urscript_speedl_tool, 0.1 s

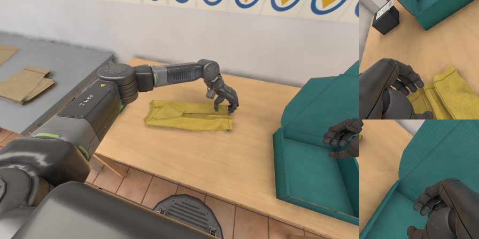R 413 363 168, 0 100 0, 32 0 95, 26, tips 15 26 124, 21 68 125, 4 67 126, -13 67 122, -28 70 109. L 195 501 424, 0 100 0, -99 0 13, 42, tips 15 -19 124, 21 -75 125, 4 -75 125, -13 -76 122, -28 -78 109. Base. Head 18 51. Camera 565, -1 80 59, 100 2 0

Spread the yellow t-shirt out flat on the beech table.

speedl(in_tool([0.000, 0.000, 0.000, 0.00, 0.00, 0.00]), a=5) # right
rq_move(185) # right
set_thumb([0.000, 0.000, 0.000]) # right
set_index([0.000, 0.000, 0.000]) # right
set_middle([0.000, 0.000, 0.000]) # right
set_ring([0.000, 0.000, 0.000]) # right
set_little([0.000, 0.000, 0.000]) # right
speedl(in_tool([-0.003, -0.065, 0.047, 0.00, 0.00, 0.00]), a=5) # left
rq_move(145) # left
set_thumb([0.000, 0.000, 0.000]) # left
set_index([0.000, 0.000, 0.000]) # left
set_middle([0.000, 0.000, 0.000]) # left
set_ring([0.000, 0.000, 0.000]) # left
set_little([0.000, 0.000, 0.000]) # left
set_base([0.000, 0.000, 0.00])
set_head([0.00, 0.00])
